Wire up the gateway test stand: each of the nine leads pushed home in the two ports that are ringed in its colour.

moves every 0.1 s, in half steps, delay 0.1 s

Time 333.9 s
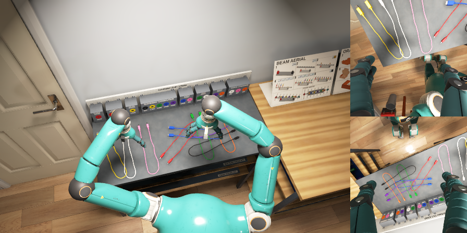C559 R537758382500600501401500511126t500425646i512574647m488574647e597737359 L450783383500600501599500490126t500575645i512426647m488426647e417749320

hold
R500494498 L500494500e491506509
R501478496e499476492 L500478498e479506519
R499460496502500500500e498460488 L498460498502500500500e476494523
R499448496e494454487 L498450498e485476516
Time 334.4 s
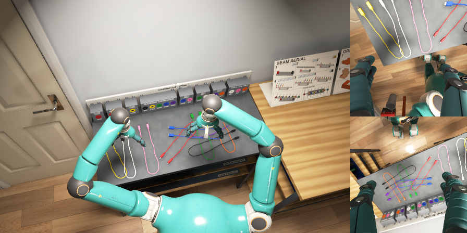C559 R537755381500600501401500511126t500425646i512574647m488574647e597735358 L450779383500600501599500490126t500575645i512426647m488426647e415750322

R500448498e491456491 L500448498e495466509
R500456502e493460493 L500456498e497462504
R499466504e497462495 L500466502e498460500
R501482506e506466499 L501480504e496462499
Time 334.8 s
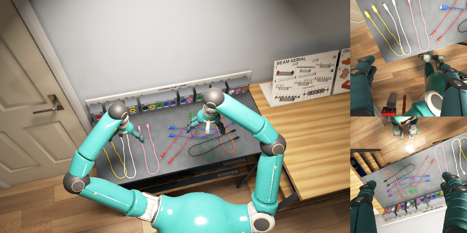C559 R537744381500600502401499511126t500425646i512574647m488574647e595725355 L450769382500600502599500490126t500575645i512426647m488426647e413743325

R501498506498500500500 L501496506498500500500e495480503
hold
L500504502
hold
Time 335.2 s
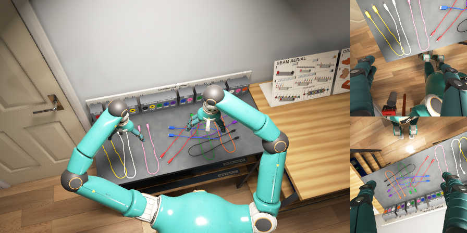C559 R537743382500600501401500511126t500425646i512574647m488574647e596721355 L450768383500600500599500490126t500575645i512426647m488426647e413738325

hold
hold
L502500500
L506504499498500498500
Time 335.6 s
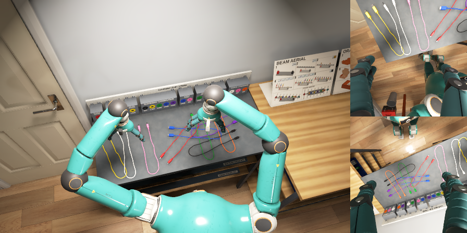C559 R537743382500600501401500511126t500425646i512574647m488574647e596721355 L450768383500600501599500490126t500575645i512426647m488426647e413739325

L512510498495498493500
L516514499494496489500
L520518499492496487500
L527522496490494484500e499504504
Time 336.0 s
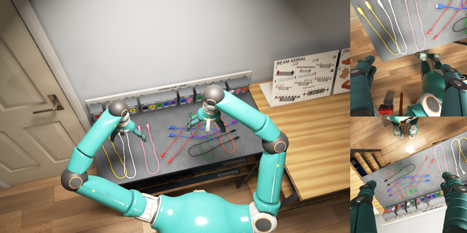C559 R537743382500600501401500511126t500425646i512574647m488574647e596721355 L453770383506600497599494492126t500575645i512426647m488426647e412739326

L533524495489492482500e500502502
L539524494485490477500e497504506
L544526493484488475500e497508508
L548528491480486473500e495510509
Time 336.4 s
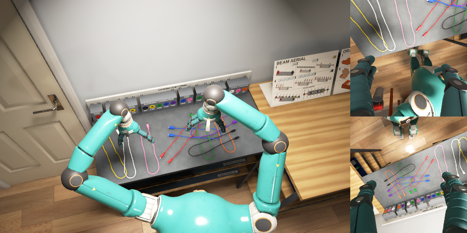C559 R537743382500600501401500511126t500425646i512574647m488574647e596721355 L462775382521597488598478499126t500575645i512426647m488426647e412740327

L552524492476482470500e495510509
L556520490473478467500e495510509
L558520491469474467500e494514511
L560514493465470466500e492514511
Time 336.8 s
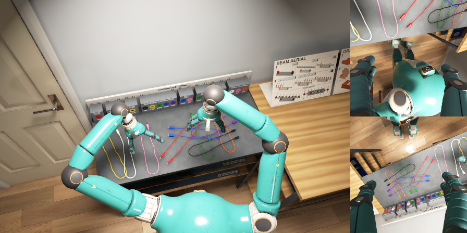C559 R537743382500600501401500511126t500425646i512574647m488574647e596721355 L474780379545586476589459519126t500575645i512426647m488426647e411742329

L561508497461464466500e492516511
L560502505455460463500e493516509
L557500513451458464500e492518511
L551498522447454465500e491518509
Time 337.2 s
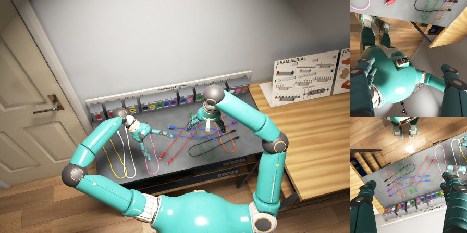C559 R537743382500600501401500511126t500425646i512574647m488574647e596721355 L488782379573561469565450556126t500575645i512426647m488426647e410745331

L544498531440448466500e489520508
L535500546434444468500e489520506
L527504559430442467500e491520509
L517512573426440468500e491522509
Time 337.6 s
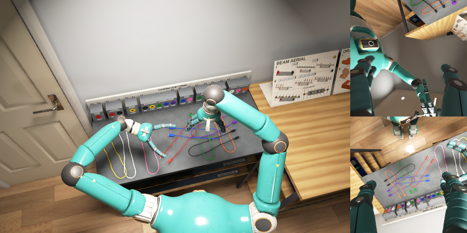C559 R537743382500600501401500511126t500425646i512574647m488574647e596721355 L497781388595527483524474594126t500575645i512426647m488426647e408748333

L503520585425436472500e489522504
L490532594425434474500e490522502
L481538596431434477500
L475540593440436485500
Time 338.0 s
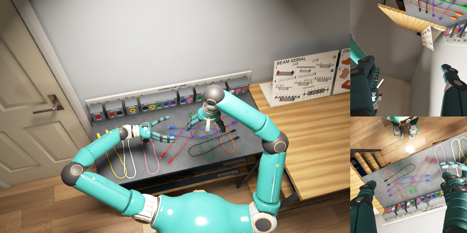C559 R537743382500600501401500511126t500425646i512574647m488574647e596721355 L497786408597506522477529593126t500575645i512426647m488426647e406753334

L475532581453442493500
L479518570466450499500
L481506560475456504500
L482494550482462509500
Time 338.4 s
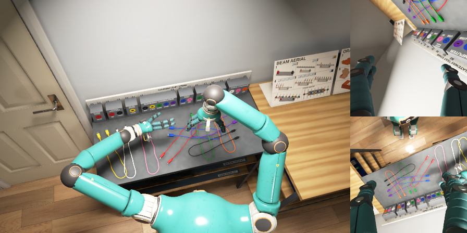C559 R537743382500600501401500511126t500425646i512574647m488574647e596721355 L491792425581514557447558562126t500575645i512426647m488426647e404757334

L484482540488466512500
L483476530490470515500
L483474520489474517500
L482474511489474519500e495516505
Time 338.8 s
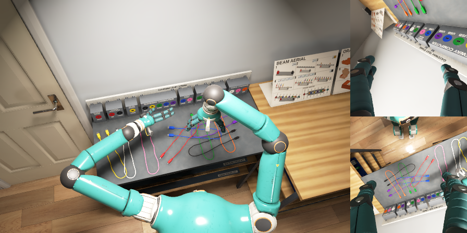C559 R537743382500600501401500511126t500425646i512574647m488574647e596721355 L487789433563528572429557540126t500575645i512426647m488426647e402760334

L479478503487476518500e491526507
L475484494483480518500e495520507
L472492486481482519500e497514508
L471502479477484521500
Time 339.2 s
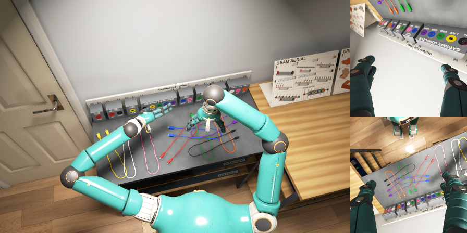C559 R537743382500600501401500511126t500425646i512574647m488574647e596721355 L481785433546544577416550521126t500575645i512426647m488426647e401763335

L470512473472486522500
L468522469470490522500
L470528469471494520500e502504510
L474530470471496518500e504502513
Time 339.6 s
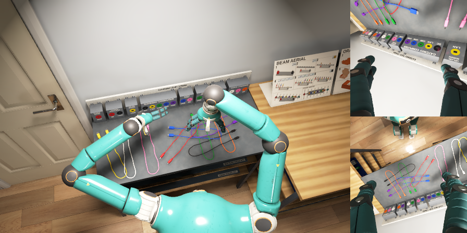C559 R537743382500600501401500511126t500425646i512574647m488574647e596721355 L475788427531565570408539505126t500575645i512426647m488426647e401766338

L478528470471500516500e506502515
L481526469471502516500e506500515
L483524467471504516500e504500515
L485520465474504514500e506498515
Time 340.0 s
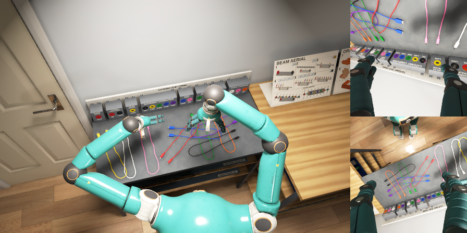C559 R537743382500600501401500511126t500425646i512574647m488574647e596721355 L470795419522581554404528497126t500575645i512426647m488426647e402766340

L487518466474504514500e504500515
L487514466475506514500e508496515
L489508464476508512500e504496511
L489504464478508511500e505496509
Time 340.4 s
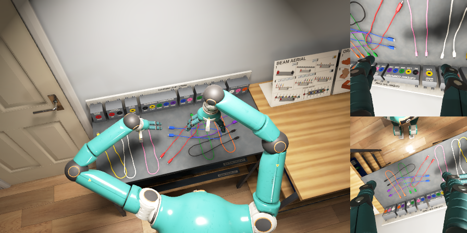C559 R537743382500600501401500511126t500425646i512574647m488574647e596721355 L467798411515592536402517497126t500575645i512426647m488426647e403765343

L489504466478508511500e506494511
L489502468480508511500e508492511
L490498470482508511500e507490509
L490498472482508509500e507492509
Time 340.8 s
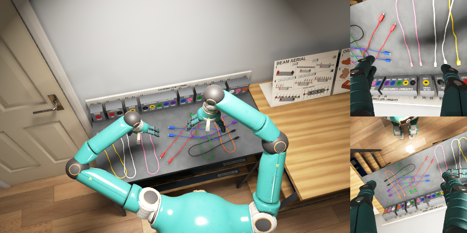C559 R537743382500600501401500511126t500425646i512574647m488574647e596721355 L465799403509597520400509501126t500575645i512426647m488426647e404763345

L490496474485508508500e505494507
L490496476485508508500e503498507
L491496478487506508500e505494507
L495496481489506506500
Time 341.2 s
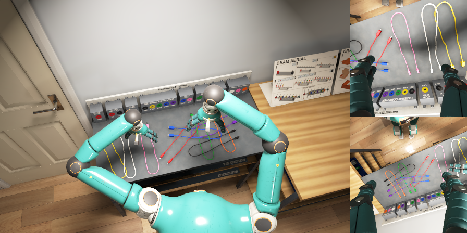C559 R537743382500600501401500511126t500425646i512574647m488574647e596721355 L462798397504600508400504507126t500575645i512426647m488426647e405762346

L495494483491504505500
L494496485491504503500
L496498489493504503500
L497498493495502503500
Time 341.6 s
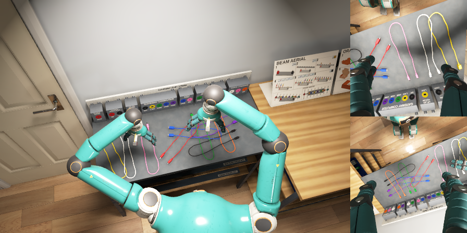C559 R537743382500600501401500511126t500425646i512574647m488574647e596721355 L461797394501600502401501510126t500575645i512426647m488426647e406761347

hold
L500498498
hold
hold
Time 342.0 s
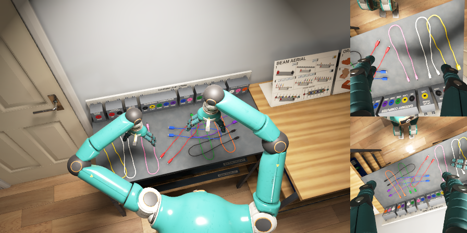C559 R537743382500600501401500511126t500425646i512574647m488574647e596721355 L461797393500600500401500511126t500575645i512426647m488426647e406761348

hold
B501500504
B504499513
B507498525
B511496538
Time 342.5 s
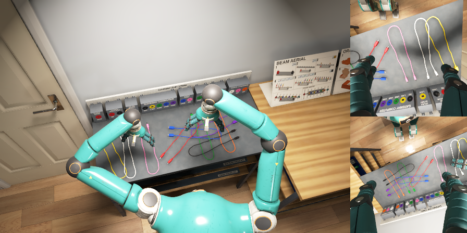C559 R535743383500600501400500508126t500425646i512574647m488574647e595721357 L458797392500600500400500508126t500575645i512426647m488426647e405761346

B514496549
B517495558
B519495566
B520495571
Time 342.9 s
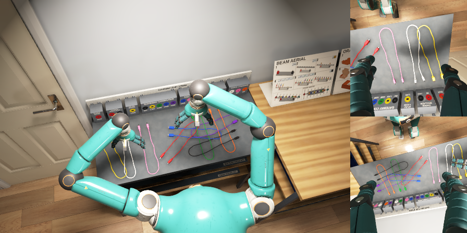C559 R523743388500600501400500493126t500425646i512574647m488574647e587721371 L446797385500600500400500492126t500575645i512426647m488426647e401761333

B521494575
B521494575
B521495574
B520495570
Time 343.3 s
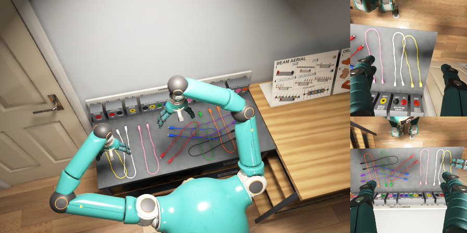C559 R504743393500600501405500470126t500425646i512574647m488574647e571721390 L430797372500600500405500470126t500575645i512426647m488426647e398761311

B518495565
B516495557
B513496547
L500500500 B510497537
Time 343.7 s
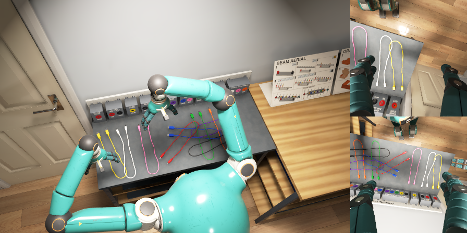C559 R487743393500600501412500453126t500425646i512574647m488574647e553721403 L418797359500600500412500452126t500575645i512426647m488426647e399761292

B507498525
B504499512
hold
hold
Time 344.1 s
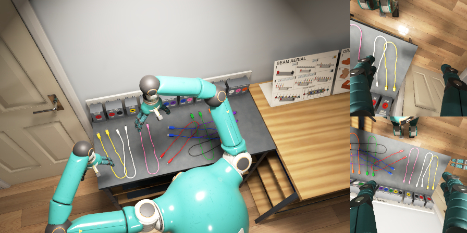C559 R482743392499600501415500447126t500425646i512574647m488574647e545721408 L415797354500600500415500447126t500575645i512426647m488426647e400761284

hold
hold
hold
R501510504500498500500t500506500i500494500m500494500 L500508500t500494500i500506500m500506500
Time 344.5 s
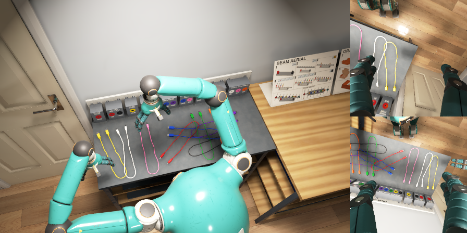C559 R482743392499600501415500447126t500425646i512574647m488574647e545721408 L415797354500600500415500447126t500575645i512426647m488426647e400761285

R504520511500496500500t500512500i500488500m500488500 L500518500t500488500i500512500m500512500
R507536519500490500500t500511500i500489500m500489500 L500532500t500488500i500512500m500512500
R510552528498486500500t500509499i500490499m500490499 L500544500t500490500i500511500m500511500
R514570539498480500500t500507500i500489500m500489500 L500550500t500493500i500511500m500511500
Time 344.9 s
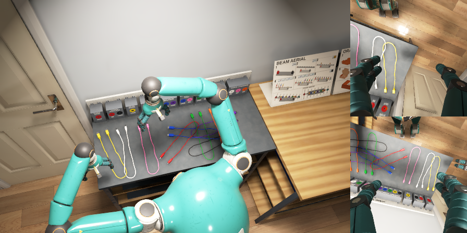C559 R483749395499600501418500443108t500437646i512562647m488562647e547723411 L415802354500600500415500447108t500563646i512438647m488438647e400762283

R516582543498472502500t500506500i500489500m500489500e534540556 L502548500t500495500i500511500m500511500
R517590547498468502500t500506500i500488500m500488500e536544554 L502536500t500495500i500511500m500511500
R519594549500466502500t500507500i500489500m500489500 L500522500t500494500i500511500m500511500
R519594549500462500500t500507500i500489500m500489500 L500510500t500492500i500511500m500511500
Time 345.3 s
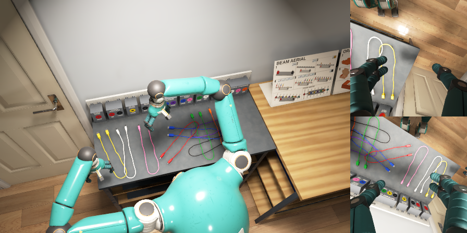C559 R486767405499600499432499427087t500445646i512548647m488548647e553732423 L415811354500600500415500447088t500556646i512451647m488451647e400763282

R519592549498460500500t500508500i500488500m500488500 L500502502t500492500i500511500m500511500
R519594549498460502500t500509500i500488500m500488500e532558541 Lt500491500i500512500m500512500
R519594547498462502500t500509500i500488500m500488500e535554536 L500500500t500491500i500512500m500512500
R519592547500462502500t500509500i500488500m500488500e532554531 Lt500491500i500512500m500512500
